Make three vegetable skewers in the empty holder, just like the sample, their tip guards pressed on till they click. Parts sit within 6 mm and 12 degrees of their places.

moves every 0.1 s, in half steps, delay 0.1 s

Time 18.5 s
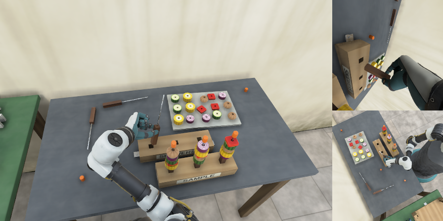C550 R497655365586542529461518591004t517534624i516561625m507545563r490543556l478541551e518666287

R564498503526522481500
R559504502524520484500
R547510502519516488500
R530518501512510492500
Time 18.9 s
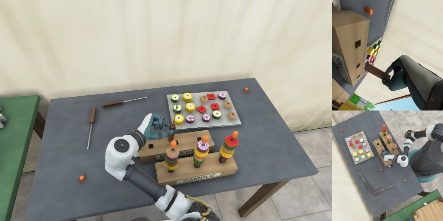C550 R511655366594526521477505597004t517534624i516561625m507545563r490543556l478541551e531661287

R513518500505506494500
R502510499t502529487
hold
hold
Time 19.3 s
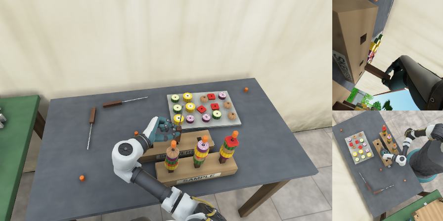C550 R516658366596521517482500598004t517534624i516561625m507545563r490543556l478541551e533660286

hold
hold
hold
R497498499
hold
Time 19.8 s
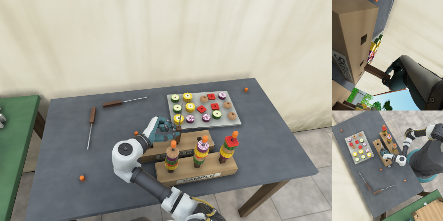C550 R515658366596521517482500598004t516534624i516561625m507545563r490543556l478541551e533660286

hold
hold
R497502499500498500500
R495508497500496500500
R493510498500496500500
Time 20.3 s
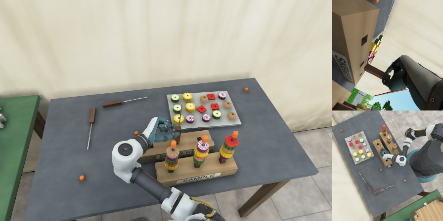C550 R515659366596521518481501598004t516534624i516561625m507545563r490543556l478541551e533661285

R494508500499496498500
R496510499
R497512499500498500500
R499512498
